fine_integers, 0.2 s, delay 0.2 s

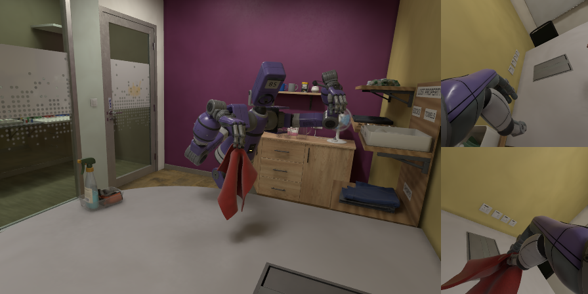R 479 -468 392, 44 -8 -90, 90 -3 44, 0, tips 15 39 125, 21 51 126, 4 51 126, -13 47 121. L 499 117 513, 15 -10 -98, -82 54 -18, 47, tips 15 -16 124, 21 -78 125, 4 -78 125, -12 -78 121. Base. Camera 1260 -1134 617, -79 57 -22, 58 81 4
47884,-46828,39153,19861,18944,3770,0,1542,3924,12494,2129,5083,12581,445,5062,12614,-1275,4698,12140,49901,11740,51276,-14479,26806,-2469,4705,1503,-1589,12431,2082,-7787,12503,388,-7802,12513,-1247,-7833,12145,0,0,0

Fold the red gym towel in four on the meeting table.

47885,-46769,39179,19872,18939,3735,0,2075,8132,10058,1830,2462,11179,545,3728,11794,-1268,4668,12112,49915,11795,51294,-14478,26792,-2487,4703,1512,-1613,12429,2082,-7796,12502,386,-7814,12514,-1252,-7894,12140,-2108,-1934,-2064
